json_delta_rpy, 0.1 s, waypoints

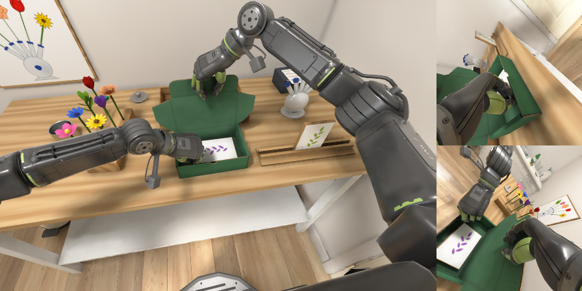R 592 -92 1028, 23 -1 -97, 1 100 0, 12, tips 15 34 124, 24 60 126, 7 60 125, -10 40 66, -22 39 59. L 485 -10 863, 35 0 -94, 2 100 1, 0, tips 16 -44 123, 25 -52 126, 6 -50 125, -10 -41 60, -21 -40 55. Base. Camera 100 -16 1385, 63 -13 -77, -20 -98 0

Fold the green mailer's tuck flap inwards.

{"right": {"position": {"x": -1.1, "y": -0.2, "z": -2.9}, "rotation": {"roll": 0.1, "pitch": -5.4, "yaw": 0.0}, "grip": 0.13, "thumb": {"thumb_x": 0.1, "thumb_y": -0.2, "thumb_z": 0.0}, "index": {"index_x": -0.5, "index_y": 0.2, "index_z": 0.1}, "middle": {"middle_x": -0.2, "middle_y": -0.4, "middle_z": -0.1}, "ring": {"ring_x": 0.1, "ring_y": 0.0, "ring_z": 1.1}, "little": {"little_x": 0.4, "little_y": 0.0, "little_z": 0.8}}, "left": {"position": {"x": 0.6, "y": -0.7, "z": -0.2}, "rotation": {"roll": -0.1, "pitch": -0.2, "yaw": 0.5}, "thumb": {"thumb_x": -0.6, "thumb_y": -1.7, "thumb_z": -0.7}, "index": {"index_x": -1.3, "index_y": 1.8, "index_z": -0.3}, "middle": {"middle_x": -0.4, "middle_y": 0.7, "middle_z": 0.0}, "ring": {"ring_x": 0.7, "ring_y": 0.3, "ring_z": -1.2}, "little": {"little_x": 0.4, "little_y": 0.1, "little_z": 0.1}}, "base": {"forward": -0.1, "left": -0.1, "turn_left": 0.0}}
